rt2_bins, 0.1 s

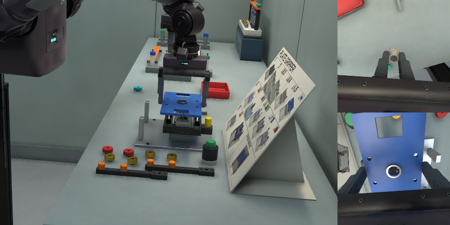R 529 -129 133, 0 1 -100, -100 -9 0, 104. L 441 304 183, 0 0 -100, -35 -94 0, 17. Base. Camera 653 -1411 525, -12 94 -32, 99 14 6

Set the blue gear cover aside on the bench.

0 128 110 128 128 128 128 38 128 128 128 128 128 128 255 128 128 128
